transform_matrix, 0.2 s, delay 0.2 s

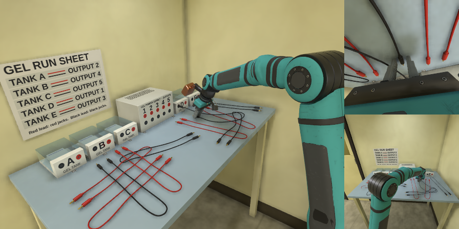R 686 -515 15, 44 -13 -89, 28 96 0, 26. Camera 259 506 505, 46 -80 -40, -88 -47 -7
matrix: -0.852 0.285 0.440 0.686 0.254 0.959 -0.129 -0.515 -0.458 0.002 -0.889 0.015; gripper: 0.026

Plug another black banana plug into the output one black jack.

matrix: -0.852 0.286 0.439 0.686 0.255 0.958 -0.129 -0.515 -0.457 0.002 -0.889 0.016; gripper: 0.002
